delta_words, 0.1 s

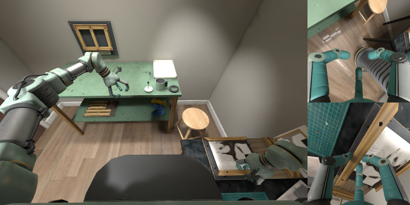R 452 628 117, 0 100 0, -2 0 100, 21, tips 0 -24 147, 12 10 145, -13 10 145. L -201 474 524, 42 91 0, 91 -42 0, 46, tips 0 31 133, 27 -16 133, -27 -15 133. Base. Head 0 47. Camera 1449, 0 74 68, 100 0 0

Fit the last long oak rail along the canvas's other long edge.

R right 11 down 10 near 10 tipright 1 close 15t500507497i498495498m501496499 L right 0 open 1t500500500i500500500m501500500 E500500
